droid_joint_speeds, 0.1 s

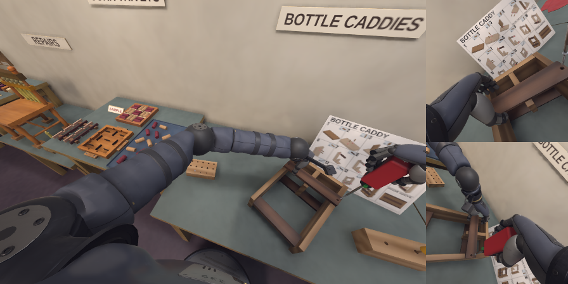R joints 78 88 -67 120 92 -58 0, 470 -335 327, 10 0 -100, 84 54 8, 32, tips -6 22 121, 23 65 124, 6 73 125, -12 75 122, -27 68 109. L joints 74 -7 -93 65 47 -50 55, 574 -213 142, 2 -11 -99, -84 53 -7, 60, tips 15 -9 124, 21 -84 125, 4 -85 125, -13 -85 122, -28 -87 109. Torso joints 761. Base. Head 20 47. Camera 126 26 672, 64 23 -73, 34 -94 0

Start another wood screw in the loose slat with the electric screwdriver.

[0.00, 0.00, 0.00, -0.01, 0.01, 0.00, -0.01, 0.82, 0.000, 0.000, 0.000, 0.000, 0.000, 0.000, 0.000, 0.000, 0.000, 0.000, 0.000, 0.000, 0.000, 0.000, 0.000, -0.08, -0.04, -0.02, -0.10, -0.06, 0.07, -0.01, 0.37, 0.000, 0.000, 0.000, 0.000, 0.000, 0.000, 0.000, 0.000, 0.000, 0.000, 0.000, 0.000, 0.000, 0.000, 0.000, 0.000, 0.000, 0.000, 0.00, 0.00, 0.00]
